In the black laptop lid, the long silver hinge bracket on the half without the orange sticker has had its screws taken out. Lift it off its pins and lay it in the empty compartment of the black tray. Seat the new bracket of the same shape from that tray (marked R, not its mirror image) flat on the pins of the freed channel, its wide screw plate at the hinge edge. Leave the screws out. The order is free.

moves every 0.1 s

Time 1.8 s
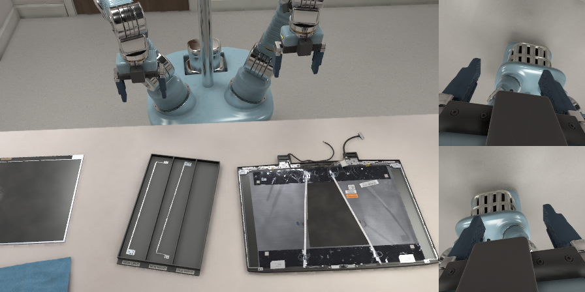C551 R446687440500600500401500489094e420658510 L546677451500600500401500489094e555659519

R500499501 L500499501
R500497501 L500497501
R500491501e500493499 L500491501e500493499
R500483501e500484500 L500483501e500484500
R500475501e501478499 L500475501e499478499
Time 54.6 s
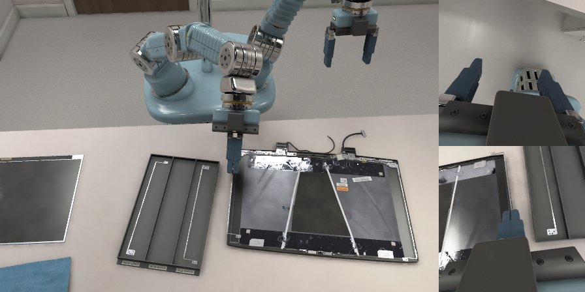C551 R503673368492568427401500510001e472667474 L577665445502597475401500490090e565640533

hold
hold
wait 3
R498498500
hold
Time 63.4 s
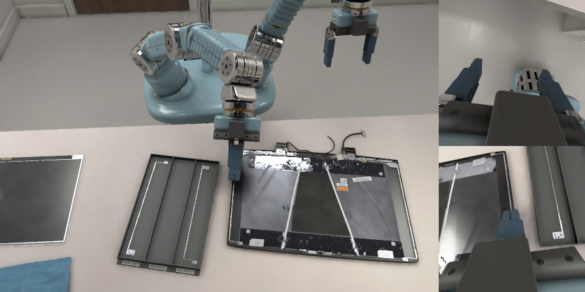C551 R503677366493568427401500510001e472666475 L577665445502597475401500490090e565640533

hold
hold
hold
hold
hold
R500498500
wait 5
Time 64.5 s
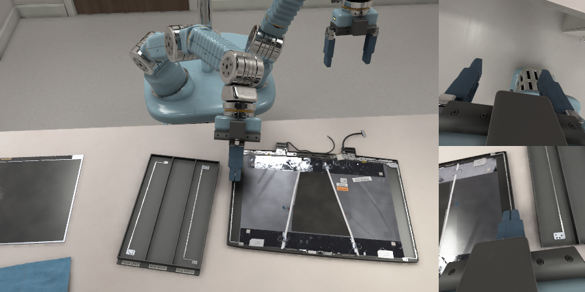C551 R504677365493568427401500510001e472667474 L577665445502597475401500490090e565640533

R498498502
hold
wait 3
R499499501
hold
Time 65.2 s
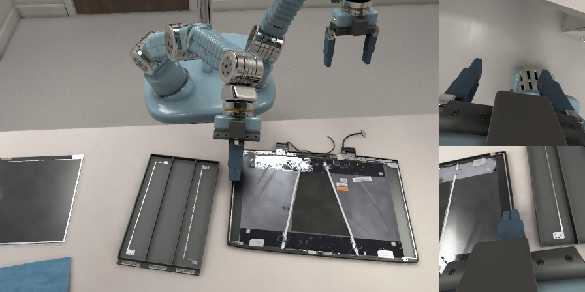C551 R503677366493568427401500510001e472667474 L577665445502597475401500490090e565640533

R500499501
hold
R499499501
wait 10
R498498501
hold
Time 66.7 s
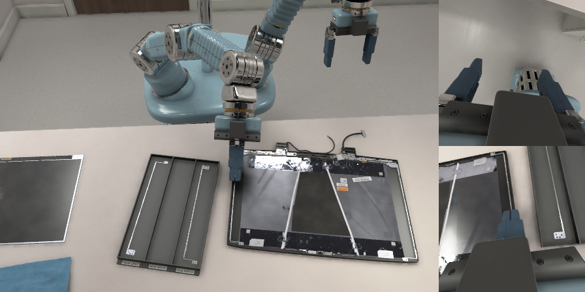C551 R504677366493568427400500510001e472667474 L577665445502597475401500490090e565640533

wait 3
R499499501
hold
hold
R499498501500500500514
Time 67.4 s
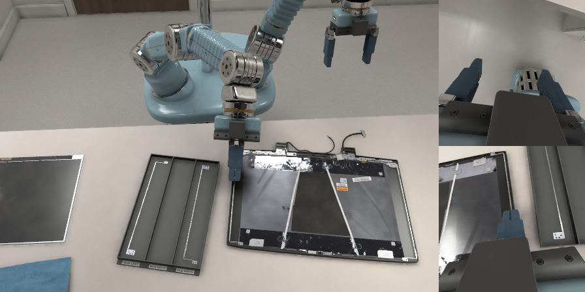C551 R503677366493568427401500510001e472667474 L577665445502597475401500490090e565640533

hold
hold
hold
hold
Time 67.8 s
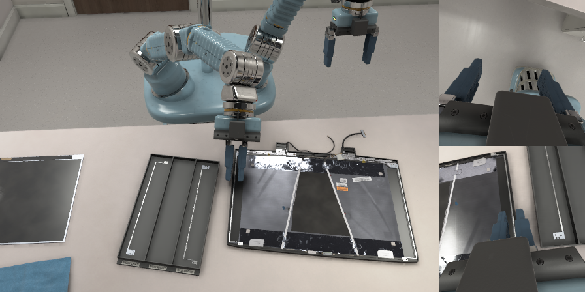C551 R503677365493568427401500510015e472667474 L577665445502597475401500490090e565640533

hold
R498500501
R497500502
R497500502
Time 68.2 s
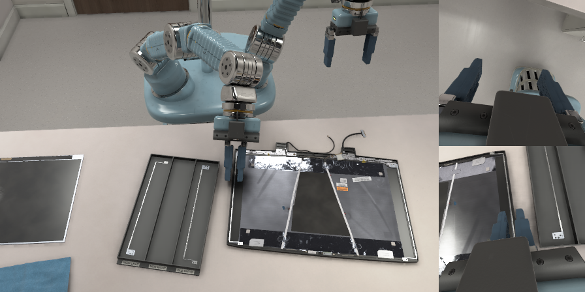C551 R503677366493568427400500510015e472666475 L577665445502597475401500490090e565640533

R498500501
R498500501
hold
hold
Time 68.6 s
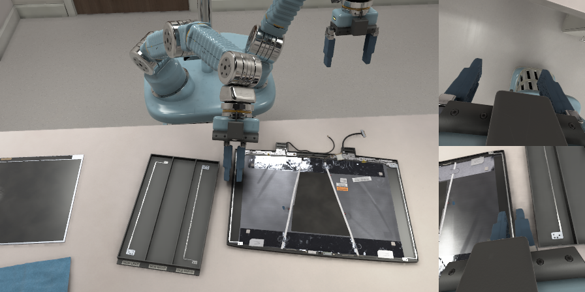C551 R503677366493568427401500510015e472665475 L577665445502597475401500490090e565640533

hold
R499499501500500500497
hold
hold
R499498501500500500497
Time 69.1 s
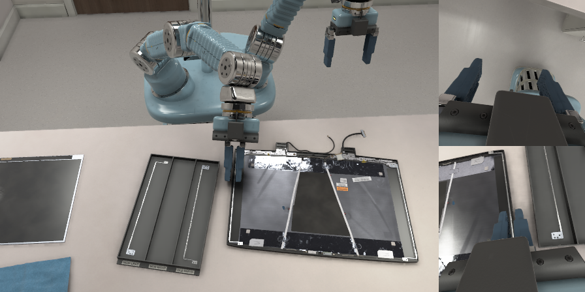C551 R503678366493568427401500510008e472665475 L577665445502597475401500490090e565640533

hold
R499499501500500500497
hold
hold
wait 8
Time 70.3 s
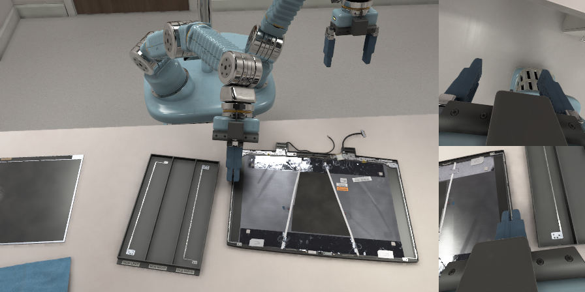C551 R503677366492568427401500510004e472665475 L577665445502597475401500490090e565640533

R499499501500500499507
hold
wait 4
R499498501
hold
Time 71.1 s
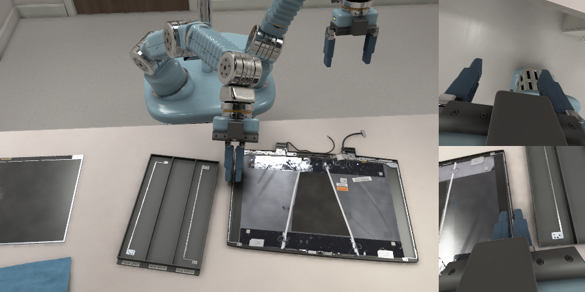C551 R503678366493568427401500510011e472665475 L577665445502597475401500490090e565640533

R499496502
R498494503
R497491505
R495487508500500500540
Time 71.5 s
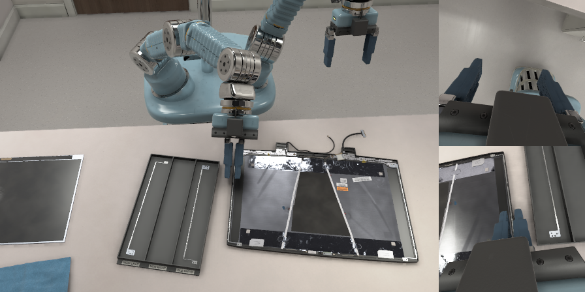C551 R502676366493568427401500510011e471665476 L577665445502597475401500490090e565640533

R493483514
R491480520
R488477528
R485475533
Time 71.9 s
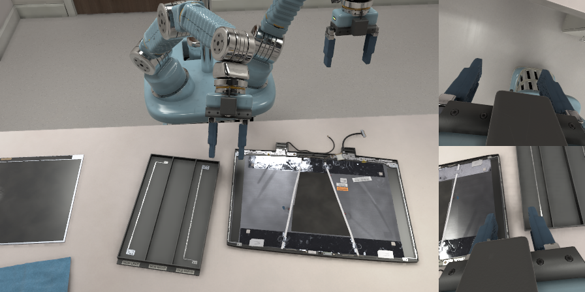C551 R499667376493568427400500510051e468656484 L577665445502597475401500490090e565640533

R487478530
R490485521
R494493511
hold
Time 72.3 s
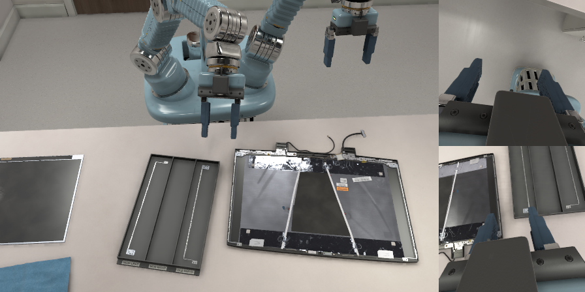C551 R495662383493568427400500510051e464648493 L577665445502597475401500490090e565640533

hold
hold
hold
R499498501
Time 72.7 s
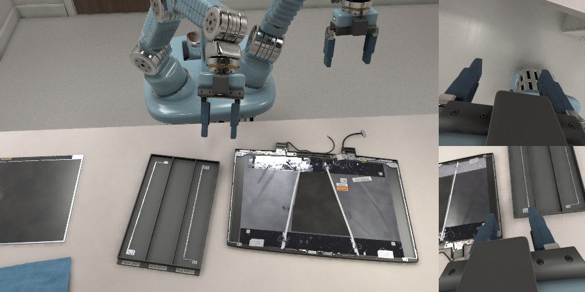C551 R495662383493568427401500510051e464648493 L577665445502597475401500490090e565640533

hold
hold
hold
hold
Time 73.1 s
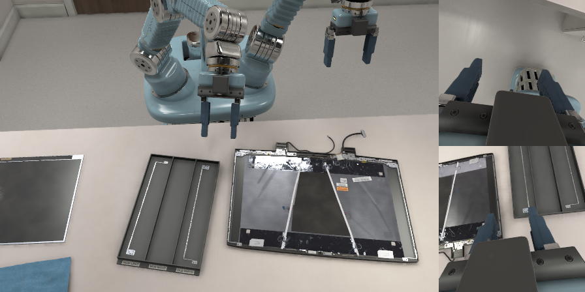C551 R495662383493568427401500510051e464648493 L577665445502597475401500490090e565640533

done
